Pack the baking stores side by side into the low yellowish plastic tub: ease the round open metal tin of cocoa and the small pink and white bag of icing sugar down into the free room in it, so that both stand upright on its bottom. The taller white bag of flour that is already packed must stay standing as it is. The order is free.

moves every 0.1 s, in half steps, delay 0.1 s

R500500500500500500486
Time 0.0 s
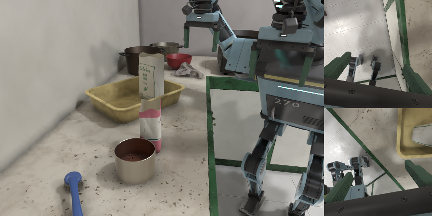C525 R537544477500600501420500560110e553509550 L572547394499600500419499559110e641520370

R492500487500498500500
R479500469500494500500
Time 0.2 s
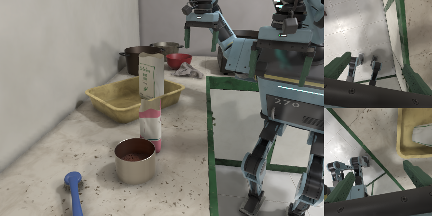C525 R536543476500600501419500559096e552508549 L572547394499600500419499559110e641520370

R463500447500490500500
R448500427500484500500e451480433
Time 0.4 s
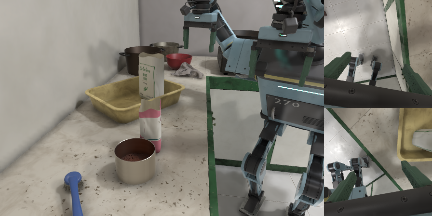C525 R532543471500600501417500556096e549506544 L572547394499600500419499559110e641520370

R440502414500482500500e443484420
R439502410500480500500e452484414
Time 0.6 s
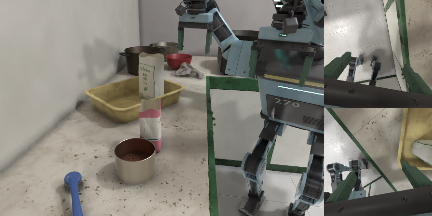C525 R526543462500600501414500551096e543504535 L572547394499600500419500559110e641520370

R439502410498478502500e452492412
R439502410498476502500e454500412
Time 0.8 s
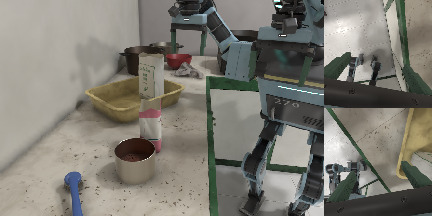C525 R520543452500600501410499543096e538502525 L572547394499600500419499559110e641520370

R438504413498476500500e452508410
R440508412498476500500e458512409
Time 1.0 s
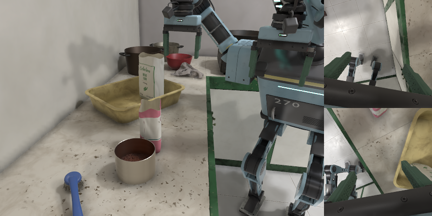C525 R513544442500600501406500535096e533503515 L572547394499600500419500559110e641520370

R440512412498476500500e461518407
R440516412498476500500e467524404
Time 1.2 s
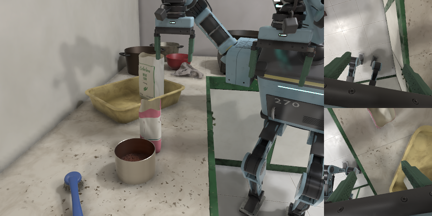C525 R507545433501600501404500526096e529505505 L572547394499600500419499559110e641520370

R440526414498478502500e473526405
R445536418498478502500e474536409
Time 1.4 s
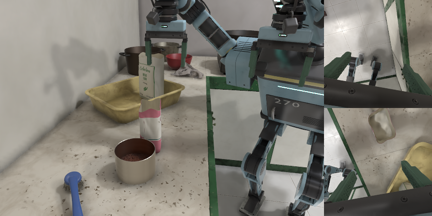C525 R500548423501600500402500518096e526508494 L572547394499600500419500559110e641520370

R452548428500480502500e478538422
R461562441500482500500e479542441
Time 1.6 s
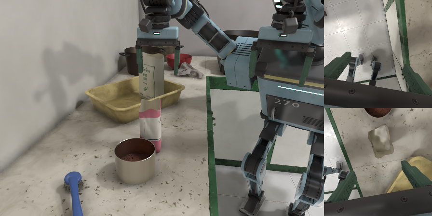C525 R495553415501600501401500511096e523512485 L572547394499600500419499559110e641520370

R474560462498486500500e479538467
R487550482498492502500e480530491
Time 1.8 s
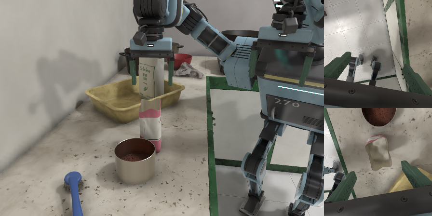C525 R492560411501600500400501505096e521517481 L572547394499600500419499559110e641520370

R495530495498494502500
hold
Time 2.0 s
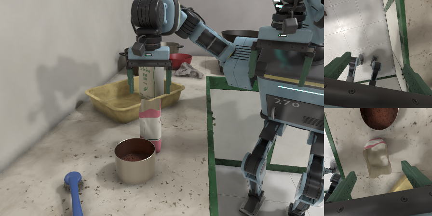C525 R491563410500600500400500503096e519519481 L572547394499600500419499559110e641520370

R500502500500500500500
hold
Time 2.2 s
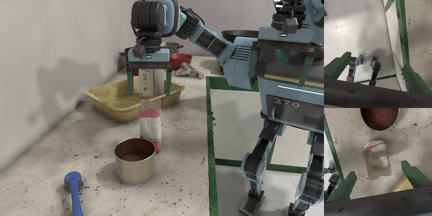C525 R491564410500600500400500502096e519519481 L572547394499600500419499559110e641520370

hold
R502512500
R504532499
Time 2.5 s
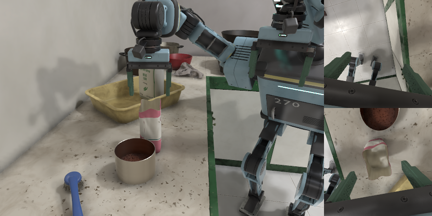C525 R491564410500600500400500503096e519519481 L572547394499600500419499559110e641520370

R504560497
R502582498
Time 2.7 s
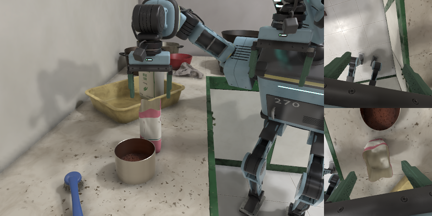C525 R492568410500600500400500503096e518521482 L572547394499600500419499559110e641520370

R500584500
R500570502
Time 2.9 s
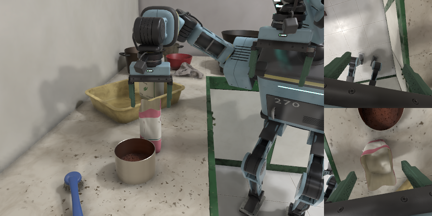C525 R492578410500600500400500503096e516524483 L572547394499600500419499559110e641520370

R500548500
R500534500
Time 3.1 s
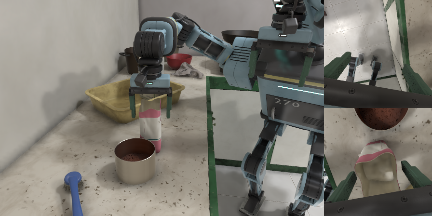C525 R492583410500600500400500503096e515525483 L572547394499600500419499559110e641520370

R500520500
R500508500
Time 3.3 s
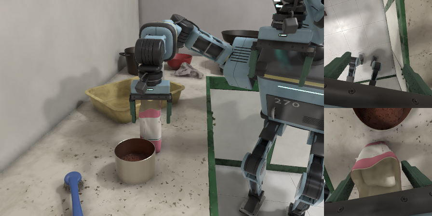C525 R492588410500600500400500503096e514527483 L572547394499600500419499559110e641520370

hold
hold
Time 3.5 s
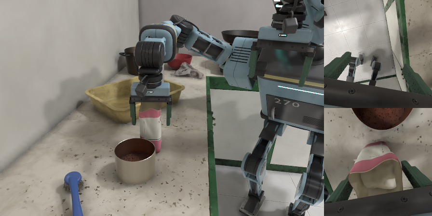C525 R492588410500600500400500503096e514527483 L572547394499600500419499559110e641520370

R500500500500500500461
hold
hold
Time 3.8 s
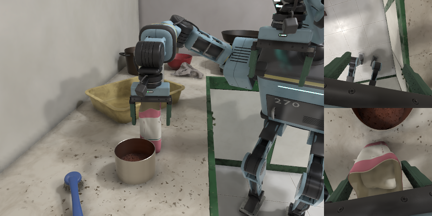C525 R492588410500600500400500503082e514527483 L572547394499600500419499559110e641520370

hold
hold
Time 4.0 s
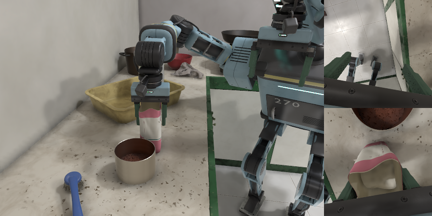C525 R492588410500600500400500503062e514527483 L572547394499600500419499559110e641520370

hold
hold
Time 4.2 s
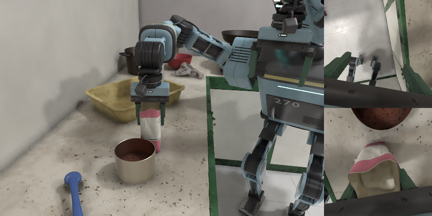C525 R492588410500600500400500503060e514527483 L572547394499600500419499559110e641520370

R502500500500500500496
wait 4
R500478500500500500505
R500458500
R500442498
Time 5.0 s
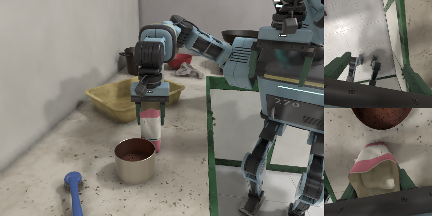C525 R491587410500600501400500503059e515526483 L572547394500600500419500559110e641520370

R502440500
R502460500
